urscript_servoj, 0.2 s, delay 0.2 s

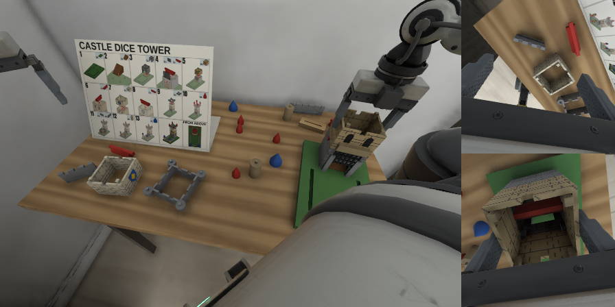R joints 75 122 -71 124 -80 91 57, 202 -486 152, 0 0 -100, -81 -59 0, 88. L joints 108 7 -108 36 113 -96 27, 599 131 220, 0 0 -100, 0 -100 0, 110. Torso joints 355. Base. Head -34 49. Camera 105 -44 425, 55 -37 -75, -56 -83 0
servoj([1.3118, 2.1316, -1.2323, 2.1670, -1.3880, 1.5930, 0.9971]) # right
rq_move(52) # right
servoj([1.8803, 0.1291, -1.8841, 0.6210, 1.9669, -1.6675, 0.4639]) # left
rq_move(0) # left
set_torso([0.355])
set_base([0.000, 0.000, 0.0000])
set_head([-0.5981, 0.8487])

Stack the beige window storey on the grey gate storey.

servoj([1.3102, 2.1317, -1.2394, 2.1657, -1.3893, 1.5867, 0.9960]) # right
rq_move(15) # right
set_base([0.000, 0.000, 0.0004])
